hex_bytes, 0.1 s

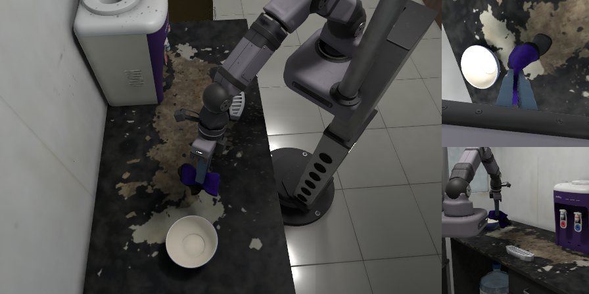R -55 833 394, -18 94 -29, 35 33 88, 9. Camera 989, 0 86 51, 100 0 0

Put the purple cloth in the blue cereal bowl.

7746FE84E85182E84CF7B
